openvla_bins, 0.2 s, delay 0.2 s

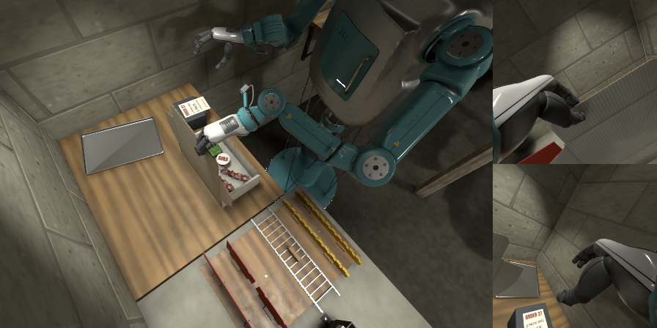R -125 -346 823, -61 50 61, -79 -46 -41, 66, tips 15 6 124, 21 87 125, 4 87 125. L -115 -46 698, -49 45 75, 71 -29 64, 6, tips 16 -36 125, 21 -56 126, 4 -58 125. Base. Camera 899, 6 -48 -87

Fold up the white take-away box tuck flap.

128 128 128 128 128 128 176 128 128 128 128 128 128 128 128 128 128 128 128 128 128 128 0 129 128 127 128 130 127 128 129 128 128 128 128
